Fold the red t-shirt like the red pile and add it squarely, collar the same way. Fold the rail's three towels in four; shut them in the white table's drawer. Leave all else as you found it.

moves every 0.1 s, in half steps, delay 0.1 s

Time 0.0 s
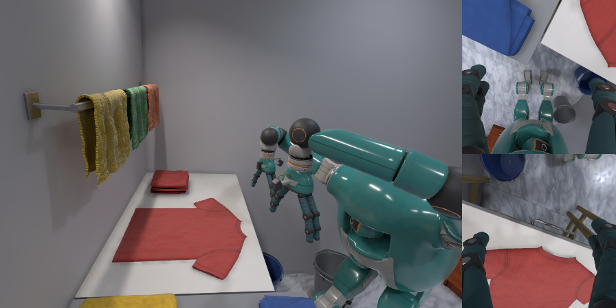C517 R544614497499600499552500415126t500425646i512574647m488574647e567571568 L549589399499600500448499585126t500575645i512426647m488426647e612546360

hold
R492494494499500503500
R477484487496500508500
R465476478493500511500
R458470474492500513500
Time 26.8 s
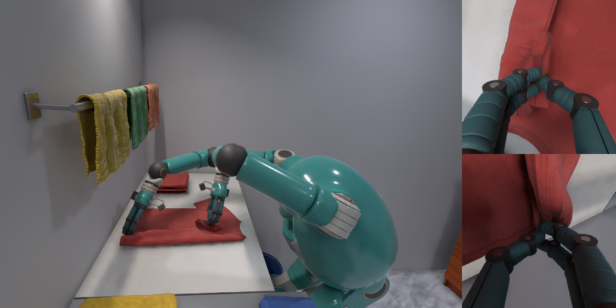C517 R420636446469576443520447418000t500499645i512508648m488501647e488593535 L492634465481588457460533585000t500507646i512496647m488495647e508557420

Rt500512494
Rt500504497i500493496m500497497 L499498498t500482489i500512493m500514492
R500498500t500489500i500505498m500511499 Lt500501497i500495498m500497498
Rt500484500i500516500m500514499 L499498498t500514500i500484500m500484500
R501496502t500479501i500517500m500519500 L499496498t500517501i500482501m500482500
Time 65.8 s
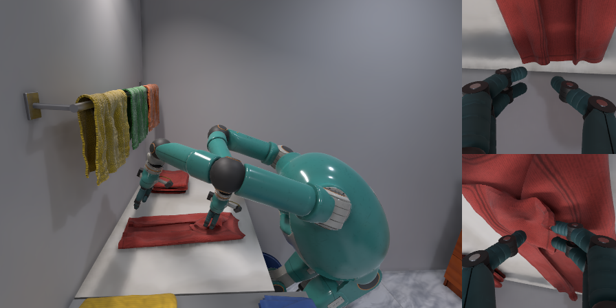C517 R493633465475591534476528407031t500475645i512523646m488524646e493563517 L427615459461591512497512401030t500524646i512477647m488477647e506562403

L527484455493512498500
R500492500499498498500 L529482453491512497500
R501482502497496497500 L530484450491512497500
R503476501494492494500 L530486450492516496500
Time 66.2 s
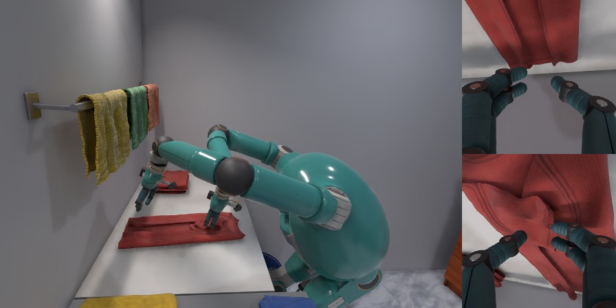C517 R493632465476591533478528407030t500476645i512523646m488523646e493563517 L433611448463592510489506401030t500524646i512477647m488477647e510559393

R503472501491490492500 L532488449492518494500
R503470503491490490500 L535488453493520492500
R504470505490490489500 L539488458493520492500
R504470507490488489500 L539490460493520492500
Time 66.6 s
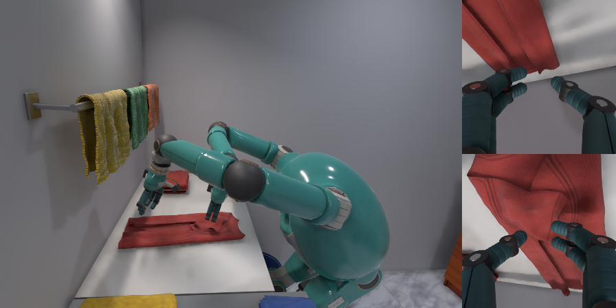C517 R493625466479594525486523404030t500476645i512523646m488523646e493560523 L441608438469594510475502403030t500524646i512477647m488477647e515557384

R505470509487488487500e501488542 L541490463494520494500e527488468
R504470513487488485500 L542492467494518494500
R504470520487488487500 L541492472494516494500
R503476522487488487500 L538494475494516494500
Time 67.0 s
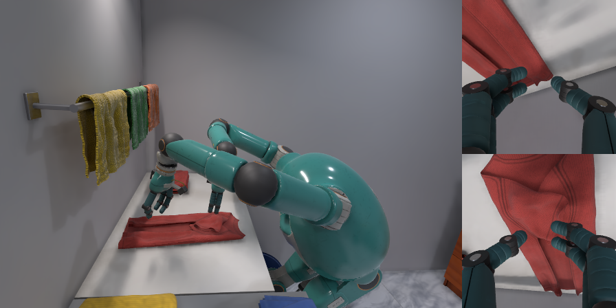C517 R495619468487598514497514401030t500476645i512523646m488523646e493559532 L450607430474596509461498408030t500524646i512477647m488477647e521555376

R503480522489488487500 L535494478494514494500
R503482522490490489500 L534496480496512495500
R503486522491492490500 L532498481496512495500
R503490522492492490500 L530498482496512495500
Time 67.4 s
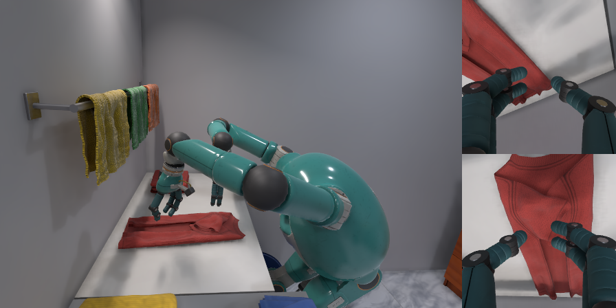C517 R496614473494600505507505400030t500476645i512523646m488523646e493560543 L458606425479597508452496413030t500524646i512477647m488477647e525555370

R502492520493492492500 L527498485497512497500
R502494514494496494500 L520498489497508497500
hold
L502500499
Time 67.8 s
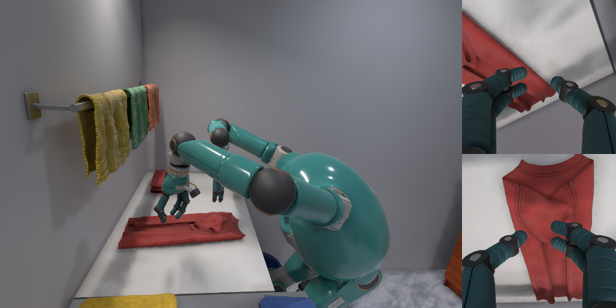C517 R496613476500600500511500401030t500476645i512523646m488523646e494561550 L464605422482598507445495416030t500524646i512477647m488477647e528555367

hold
hold
R502502506500492500500t500498500i500502500m500502500 L511502503500504500500t500502500i500498500m500498500
R506504511500484500500 L523502507499508498500
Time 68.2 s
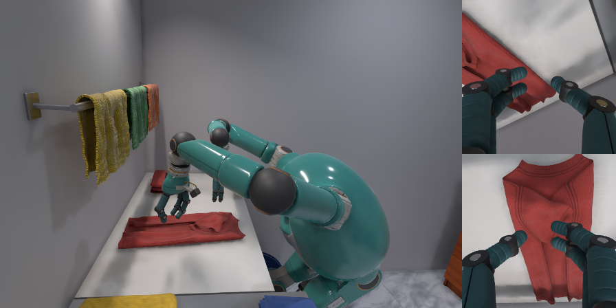C517 R496613476500600500512500401030t500476645i512523646m488523646e494561550 L464605422482598507445496417030t500524646i512477647m488477647e528555367

R510504511500482500500 L528502510497510499500
R510504511500480500500 L527504510497510499500
R508504512500480500500 L529504511499510498500
R511506513498480501500 L531504511499510498500
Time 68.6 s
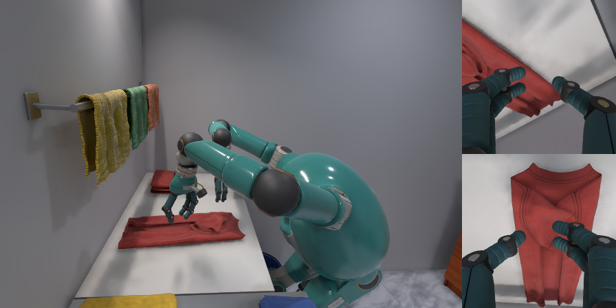C517 R498614479500600500526500404034t500474645i512525646m488525646e494563553 L470606424483598507439495421034t500526646i512475647m488475647e530555366

R511506513498478501500 L533506512499512498500
R511506513500474500500e504498513 L534508514497514499500
R511506513500472500500e504500511 L535510516497514497500
R513508515498472501500 L537510517499514496500
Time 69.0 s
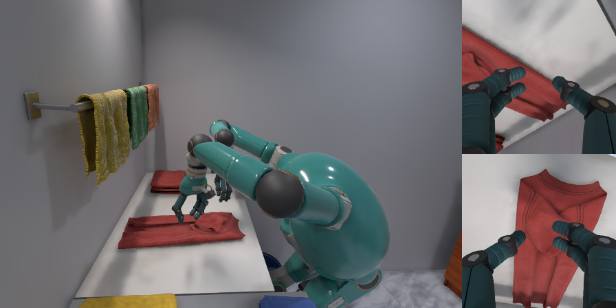C517 R500615482499600499543499410034t500474645i512525646m488525646e494564556 L477607427485599507432495427034t500526646i512475647m488475647e532555364

R513510515498470501500 L540510518499514496500
R513510513500468500500 L540512518497516499500
R513512513500468500500 L540514520497518499500e504494501
R513512513498466501500 L543516522499518496500
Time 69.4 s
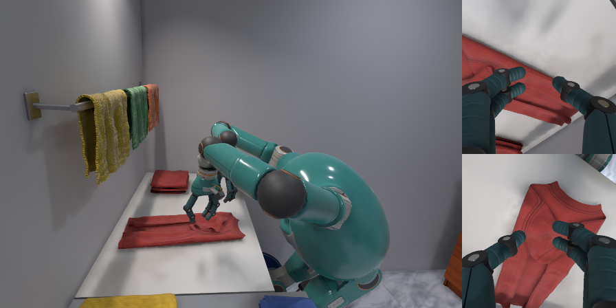C517 R503617485499600498563499423034t500474645i512525646m488525646e494566559 L486610431487599507423495436034t500526646i512475647m488475647e532555363

R513510513499466503500 L544514523499518496500
R512512511499466503500 L542516524497518497500
R511514507498464501500 L542518524497518497500
R511514507500464500500e501508508 L540518525499518496500
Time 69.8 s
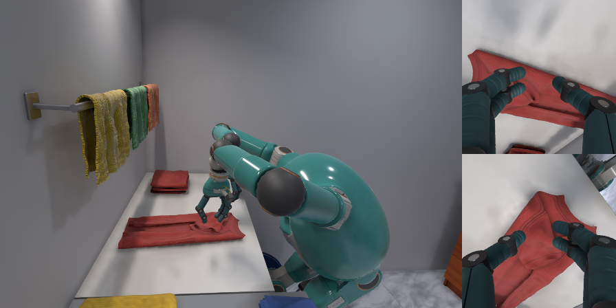C517 R506620487498600496581499442034t500474645i512525646m488525646e495569562 L496614437490599506415495447034t500526646i512475647m488475647e532554364

R511514507501464502500e502502506 L538520525499516496500
R510514505499466503500 L538520525499516498500
R508516506499468503500 L536522526500514500500
R508516506499468503500 L532522525500514500500
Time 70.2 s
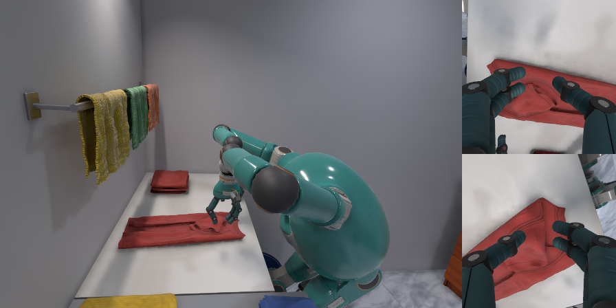C517 R508623489498600495594501466034t500474645i512525646m488525646e495571564 L504618442493600506409496458034t500526646i512475647m488475647e529554367

R508514504500470500500 L527522525499514498500
R507514502500472500500 L525522525499512498500
R505514503499472503500 L525524523499510498500e484496522
R505514503499474503500 L522522522500510500500
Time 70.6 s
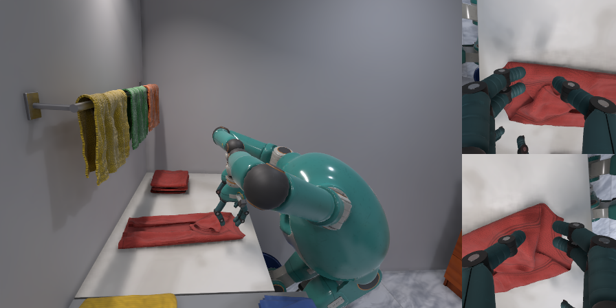C517 R510626489498600495599502488034t500474645i512525646m488525646e494574565 L511623448494600506406497467034t500526646i512475647m488475647e526554370

R505512503499476503500 L520520523500510500500
R504512501500478500500 L518520522500510500500
R503512501500480500500 L516520518499510498500
R503512501501482502500 L515518518499508498500
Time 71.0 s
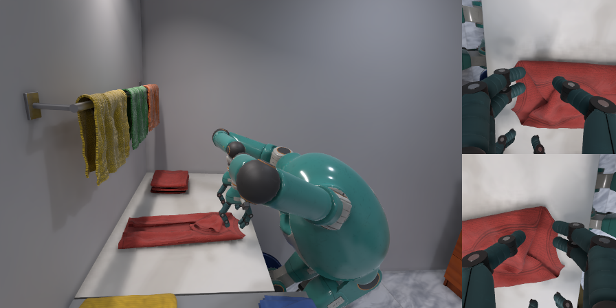C517 R511629490498600494600503506034t500474645i512525646m488525646e494576566 L515628453495600506403496475034t500526646i512475647m488475647e522554375

R503510501499482503500 L515518518500508500500
R504510501498484501500 L513516515500506500500
R502506499500490500500 L508510510500504500500
hold
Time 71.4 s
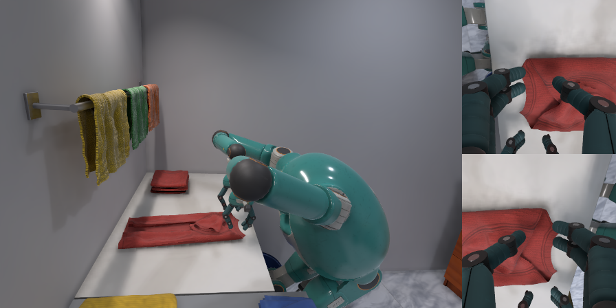C517 R511631490497600493598504519034t500474645i512525646m488525646e494578566 L518631456496600506402497480034t500526646i512475647m488475647e518555380

hold
hold
R500506500 L500504500
R497512499 L498512501
R497516499 L498518501
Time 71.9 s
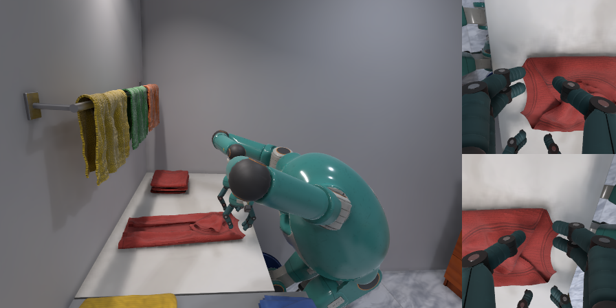C517 R511632490497600493598504519034t500474645i512525646m488525646e494579566 L518632457496600506402497480034t500526646i512475647m488475647e518555380

R497518499501500502500 L498518501498500501500
R497522499 L500520500
R497524499501500502500 L497522499499500503500
R497522497e498504494 L497522499
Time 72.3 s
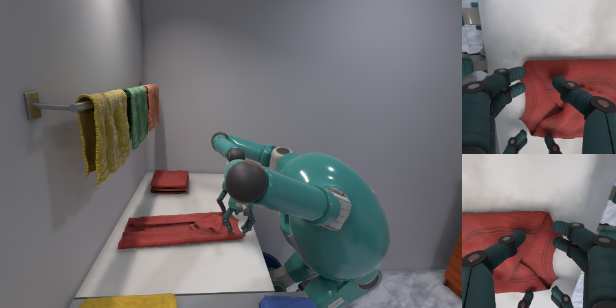C517 R511636490496600493598505519034t500474645i512525646m488525646e493581565 L518636457495600506402497480034t500526646i512475647m488475647e516557382

R499520496 L498520501
R497516499501500502500 L501518502
R498514501 L500514500498500501500
hold
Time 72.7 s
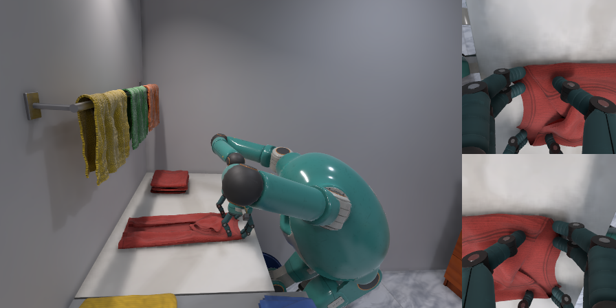C517 R510641489495600494598506519034t500474645i512525646m488525646e493583565 L517641457495600505402496480034t500526646i512475647m488475647e514560383

Rm500500501
hold
Ri500500501
Rt500503501i500497501m500497501 Lt500495500i500504500m500504500
R496506499t500504500m500496500 L496504499m500505500
R491506499t500505500i500496500m500495500 L493504498t500494500i500504500
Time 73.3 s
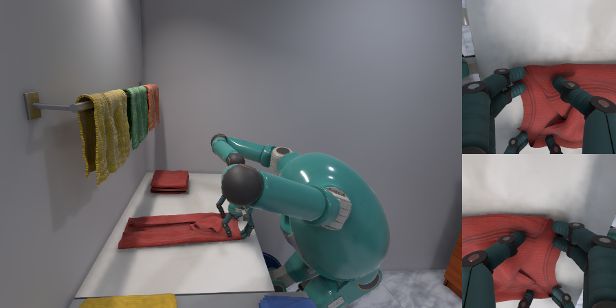C517 R510641489495600494598506519033t500474645i512524646m488525646e493583565 L517641457494600505402495480033t500525646i512476646m488476647e514560383

R491506499t500506500i500495500m500495500 L491504499t500494500i500504500m500505500
R491506499t500505500m500495500 L493502498t500494500i500504500m500505500
R491504499t500505500i500496500m500496500 L493502498t500494500i500504500
R493504498t500505500i500496500m500496500 L493502498t500494499i500504500m500505500
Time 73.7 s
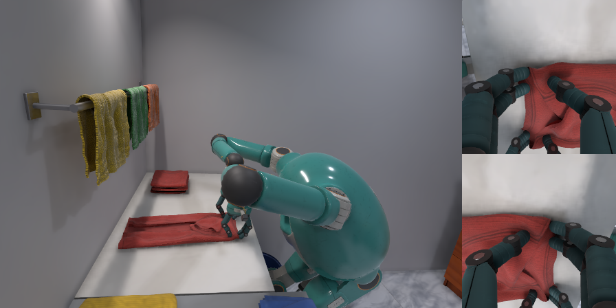C517 R509641489495600494598506519022t500481645i512521646m488519646e493583564 L516641457494600504402495480021t500519646i512481646m488482646e514560383

R494504500t500504500i500495500m500496500 L493502498t500494499i500504500m500505500
R494504500t500504500m500496500 L493502498t500494500i500505500m500505500
R492504501t500504500i500495500m500495500 L493502498i500505500m500505500e501498497
R492502501t500504500i500495500m500495500 L492500496t500495500i500505500m500505500e503496497
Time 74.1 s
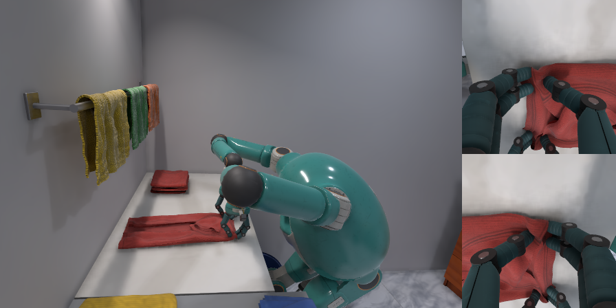C517 R507641488495600494598506519013t500486645i512516647m488516647e493583565 L514641456494600504402495481011t500513646i512485647m488486647e514560382

R492502501t500504501i500495500m500495500 L492500496t500494500i500505500m500506500e503498497
R494502500t500504501i500495500m500494500 L493502498t500494500i500506500m500506500e501498497
R496502499t500504501i500494500m500494500 L496502499t500493499i500506499m500507499e499500498
R498504501502500499500t500505500i500494499m500493499 Lt500498499i500507499m500508499
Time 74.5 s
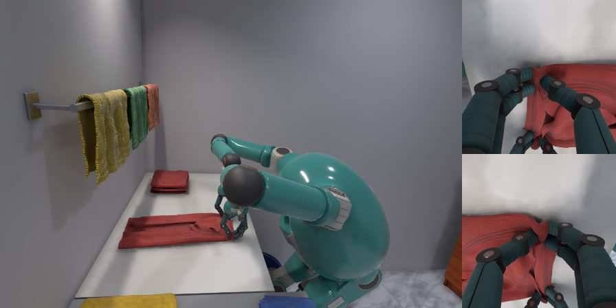C517 R506640488495600494598506519005t500491646i512513647m488513647e493583565 L513640456494600504402495481004t500509647i512488647m488489648e515559382

R498504501t500506499i500493499m500492499 Li500508499m500509498
Rt500502499i500492499m500492499 Lm500504498
Rm500497499 Li500508499
Rt500509496i500492496m500492496 Li500504498m500505498
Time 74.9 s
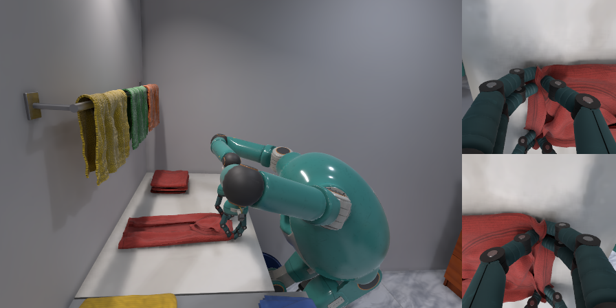C517 R505640488495600494598506519001t500492647i512510648m488510649e493583564 L513640456494600504402495481002t500511647i512492648m488492648e514560382

Rt500520490i500485492m500484492 Lt500486494i500511495m500513495
Rt500529483i500478488m500476488 Lt500476487i500518490m500521490
Rt500530481i500477487m500475487 Lt500470481i500524486m500525486
Rm500476487 Li500523487
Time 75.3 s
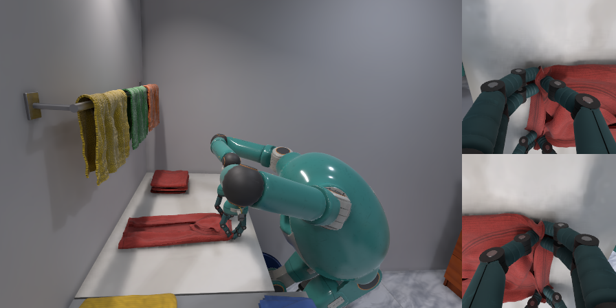C517 R505640488495600494598506519000t500493646i512508647m488508647e493583564 L513640456494600504402495481000t500509646i512494647m488494647e514560382

Lm500524487
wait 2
R499490503 L497486499
R498476501 L496472499
R496466499 L496466499
R494464500 L493464498
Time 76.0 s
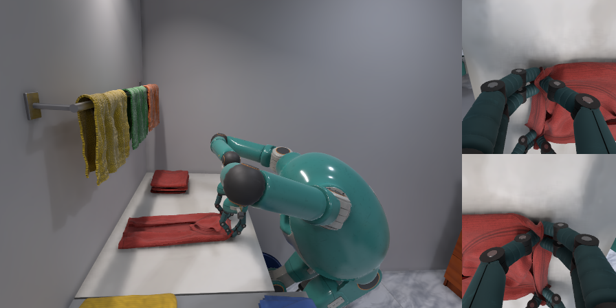C517 R505638488495600494598506519000t500493646i512508647m488508647e493582564 L512638456494600505402495480000t500509646i512494647m488494647e515558381

R489466499 L491464497
R487468498 L488466496
R486468496 L484466497
R484468497 L482468497501500502500
